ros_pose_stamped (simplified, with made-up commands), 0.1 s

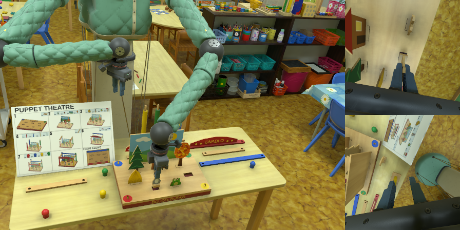R 543 -110 318, 0 0 -100, -84 -54 0, 32. L 901 -22 113, 0 0 -100, 100 -4 0, 5. Camera 1790 -391 1006, -77 35 -53, 35 93 11
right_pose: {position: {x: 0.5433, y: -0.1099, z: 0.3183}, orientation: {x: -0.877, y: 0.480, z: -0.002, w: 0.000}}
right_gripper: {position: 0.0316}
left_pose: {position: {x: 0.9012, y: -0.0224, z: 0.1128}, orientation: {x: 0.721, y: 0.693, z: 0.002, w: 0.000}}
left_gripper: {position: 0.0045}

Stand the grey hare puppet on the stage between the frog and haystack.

right_pose: {position: {x: 0.5435, y: -0.1100, z: 0.3182}, orientation: {x: -0.877, y: 0.480, z: -0.002, w: 0.001}}
left_pose: {position: {x: 0.9015, y: -0.0229, z: 0.1048}, orientation: {x: 0.721, y: 0.693, z: 0.002, w: 0.001}}
left_gripper: {position: 0.0001}
